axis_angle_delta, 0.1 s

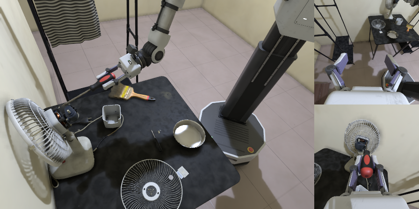R 644 -726 1051, 81 -55 -21, -48 -83 28, 25. L 546 273 1194, 51 -69 -51, -81 -58 -2, 96. Camera 1068 -445 1533, -63 -12 -77, -30 95 10

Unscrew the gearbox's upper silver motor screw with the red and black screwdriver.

right position: 0.0 0.0 0.1; rotation: -0.02 0.95 -0.30 0.1; gripper: 0.1
left position: 0.0 0.0 0.0; rotation: -0.57 -0.82 0.09 0.1
